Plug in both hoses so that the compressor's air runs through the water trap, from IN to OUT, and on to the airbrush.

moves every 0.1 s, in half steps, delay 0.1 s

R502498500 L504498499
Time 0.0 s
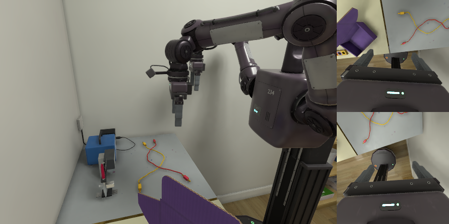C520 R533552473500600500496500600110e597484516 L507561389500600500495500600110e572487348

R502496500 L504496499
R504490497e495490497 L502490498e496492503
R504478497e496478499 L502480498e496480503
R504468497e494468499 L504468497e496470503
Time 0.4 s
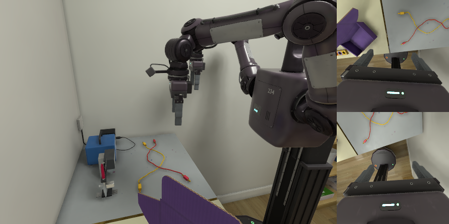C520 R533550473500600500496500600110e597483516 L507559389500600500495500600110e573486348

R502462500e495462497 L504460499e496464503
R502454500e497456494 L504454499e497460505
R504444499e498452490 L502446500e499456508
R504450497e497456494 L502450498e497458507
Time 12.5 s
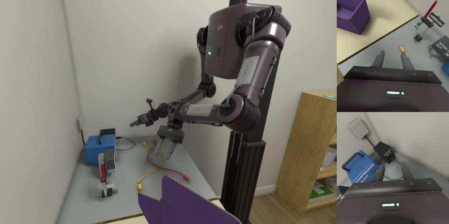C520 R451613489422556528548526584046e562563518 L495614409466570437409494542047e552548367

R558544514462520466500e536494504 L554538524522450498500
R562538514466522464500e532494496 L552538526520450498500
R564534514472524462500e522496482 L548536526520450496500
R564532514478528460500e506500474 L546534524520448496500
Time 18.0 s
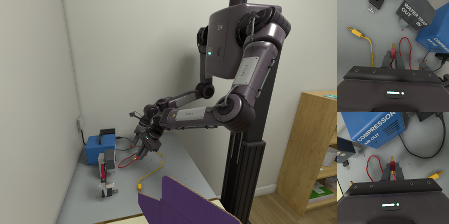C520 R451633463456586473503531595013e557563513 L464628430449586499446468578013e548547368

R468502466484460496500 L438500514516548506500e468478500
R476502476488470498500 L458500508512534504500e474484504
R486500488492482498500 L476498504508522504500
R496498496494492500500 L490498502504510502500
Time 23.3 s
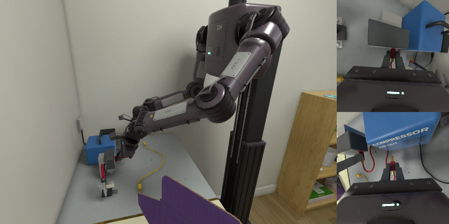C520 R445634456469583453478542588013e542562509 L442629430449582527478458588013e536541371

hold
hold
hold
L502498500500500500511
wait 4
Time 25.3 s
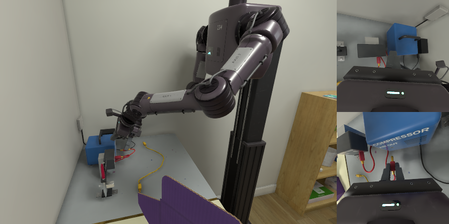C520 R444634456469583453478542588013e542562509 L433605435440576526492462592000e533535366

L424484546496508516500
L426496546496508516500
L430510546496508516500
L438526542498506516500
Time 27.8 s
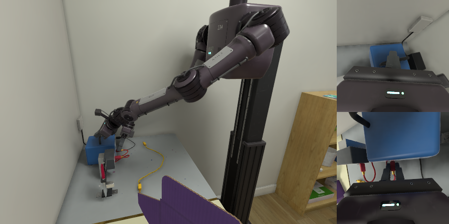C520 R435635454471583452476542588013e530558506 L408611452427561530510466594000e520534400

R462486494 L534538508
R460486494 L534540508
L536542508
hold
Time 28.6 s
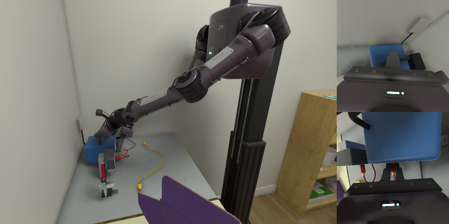C520 R434635454471583453477542588013e528558506 L408611452426560529510466594000e520535400

R514498502500500502500 L502502498
R518498502 L502498498
L502496500
L506492500
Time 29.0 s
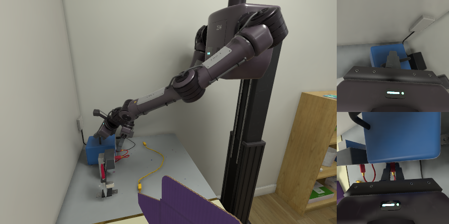C520 R435635454470583453477542588013e531559507 L408612451429564530509467594000e519534400

hold
hold
hold
hold
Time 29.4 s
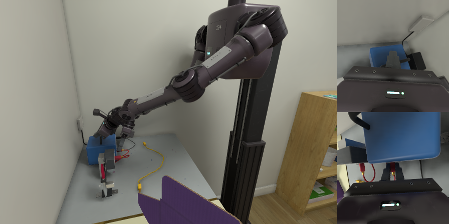C520 R436635454470583453477542588013e532559507 L408612452429564530510467594000e519534399

hold
L506494498e494490506
L508492498
L508492496
hold
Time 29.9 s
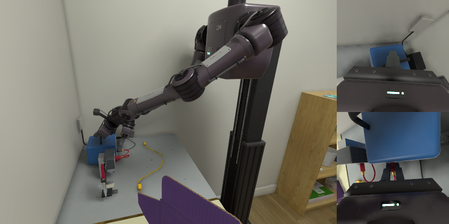C520 R436635454470583453477542588013e532559507 L408611452429564530510467594000e519533398

hold
hold
R504496500500500500500
hold
hold
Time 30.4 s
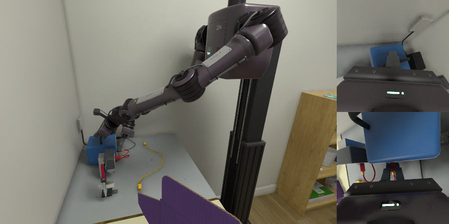C520 R436635454470583453477542588013e532559507 L408611451429564530510467594000e519533398

hold
R502498500
hold
hold
hold
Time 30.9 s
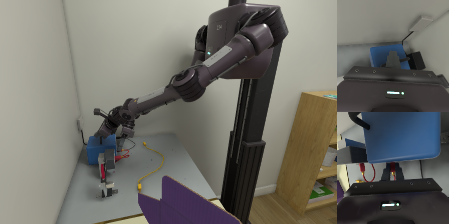C520 R436635454470583453477542588013e531559507 L408611451429564530510466594000e519533398

R502498500500500500511 L504490498
R504496500 L506482498
R512486506 L518476492500498500500
R520474516500504500500 L534474482498494500500
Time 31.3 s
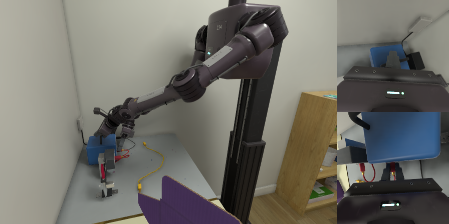C520 R436635454471583453477542588013e531559507 L409609451429564530510466594000e519533396

R528466526504516504500 L554478466496478496500
R532470532508530506522 L566486452496458492540
R532478532508540504500 L570494446496448488540
R528488530510544504500 L568504444496444484540e526522486
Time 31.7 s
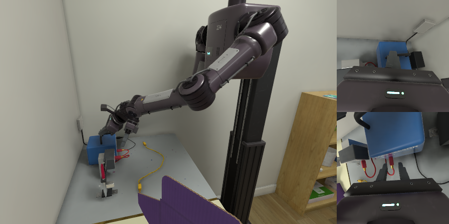C520 R440629459463584459487539591038e543562509 L419605444427567516492469595000e525537383

R526494530510544502500 L566514442498442482540e524522498
R526498530512544502500 L570522442500442482540
R530502530512546500500 L576530442500442480533
R534504530512546500500 L578536444500442480500
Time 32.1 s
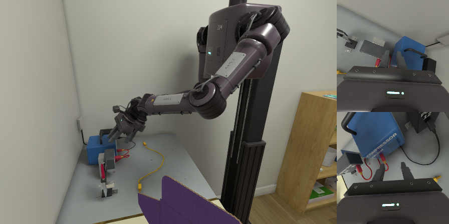C520 R446627466452585480517532593046e555563513 L434608432436576485450473582028e532542380

R536504532514544498500 L578542446500442480500
R540508534518544496500 L576546448500442480500
R542510536520544496500 L570550450500442480500
R544512538520542496500 L564550452502442482500
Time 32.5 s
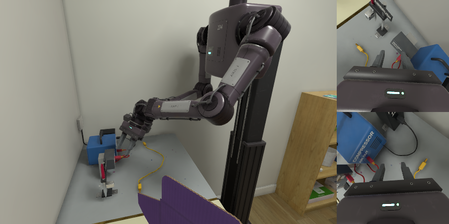C520 R454629473451587506548522585046e554563515 L451617420460584463416484552046e540549384

R548516538520542494500 L560548456504442484500
R548516538520542494500 L558546460504442486500
R540518534518538494500 L552544464506448488500
R528520530514534494500 L544540468506454490500
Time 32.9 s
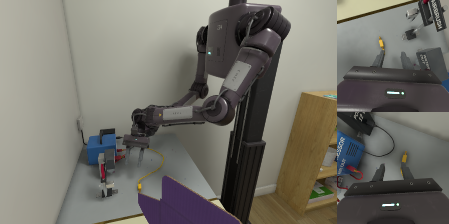C520 R464632481460586533573509567046e548563511 L464628410491588454401495510046e544554391

R516516520510526494500 L530530476506466494500
R506510512506518496500 L518520486504480498500
R502504506 L508510494502490500500
hold
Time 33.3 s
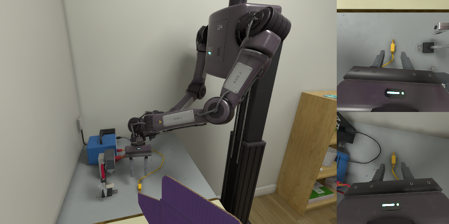C520 R468636486471584546586501552046e543561504 L470635405507590458401500483046e546555395

R502500502
hold
L502498500
R502498500
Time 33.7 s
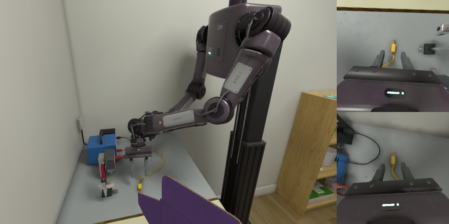C520 R468636486472584547586501551046e543561503 L471636405508591458402500482046e546555396

L500500500
L498500502
hold
hold
hold
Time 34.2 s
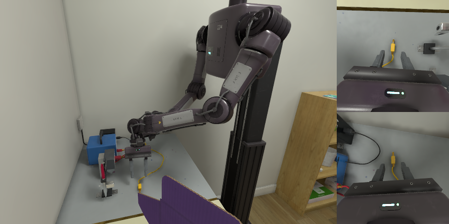C520 R468636486472584547586501551046e543561503 L470636405508591458402500482046e545555396

R498510508500502500485 L504510494500500500485
R494522516500506498500 L504524486
R492530522500508498500 L504532482500502500500
R490532522500506500500 L502534484
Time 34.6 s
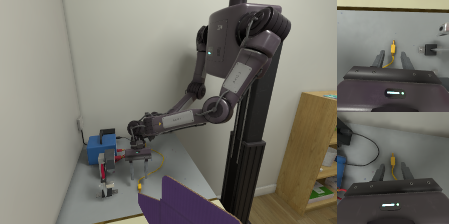C520 R467639488473584547587500549046e542561503 L471639403508590458402500482044e545555396

R492526516 L502528488
R496518510498502500500 L504516492
R500508506 L504506496
L504502498
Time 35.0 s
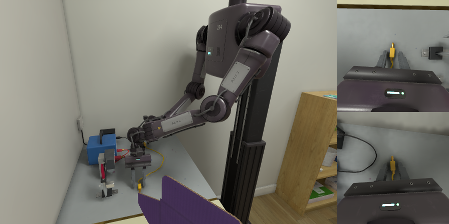C520 R465645491475584548589500546031e541561502 L470645401507591458401500483031e544554398

hold
R502498500500500502469 L502498500500500500469
L502498500
R502498500500500500500
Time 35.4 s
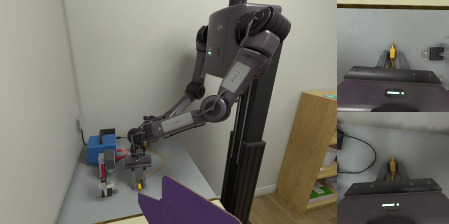C520 R465645492475584548589500546031e541561502 L471645400507591458401500483031e543554398

hold
hold
hold
hold
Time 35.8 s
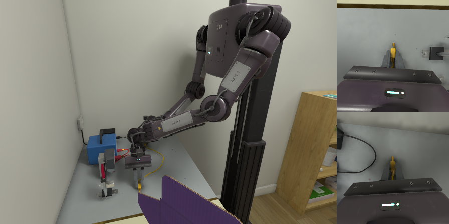C520 R465645492475584548589500546013e541561502 L471645400507591458401500483013e543554398

hold
R500480498502494502500e496502514 L502488498500506500500
R498460492504486504500 L500478498500516500500
R498444472506472506500 L500470496500530502500
R496434448508460512500 L498468494500544502500
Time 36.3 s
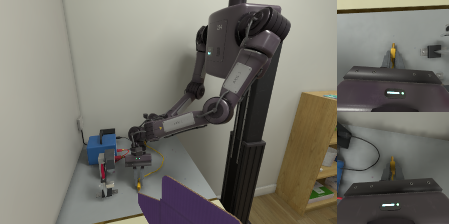C520 R465640490470583547585501553013e542562505 L470642400504591458400500492013e545555395

R494436426506454516500 L498468490500550502500e528500442
R491444410502450516500 L496466488502552504500e528496438
R489454402498448516500 L496468486502554504500
R491464396492448514500 L496470486502554504500
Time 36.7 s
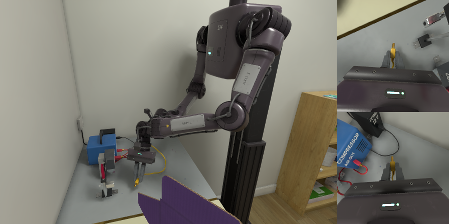C520 R463628476449577537564506577013e544562509 L470636398488591459403498525013e553555382

R491474394486448510500e506502526 L496472484502554504500
R491480392482448506500e502500528 L496474482502554504500
R489488392480448502500 L492476480504554504500
R487496392476448498500 L490480480506554504500
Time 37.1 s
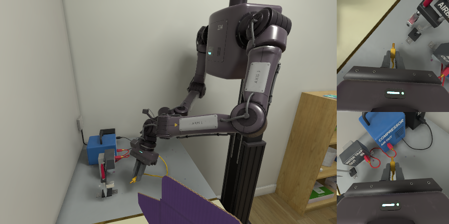C520 R460621449433575502524519595013e545563514 L468629394468590472425494566013e560553369

R485506396474450492500 L490484480506552504500
R485512404476452488500 L486488480506550504500e504472456
R481522420478456486500 L482494484508546504500
R478530442480464486500 L482498488506540502500
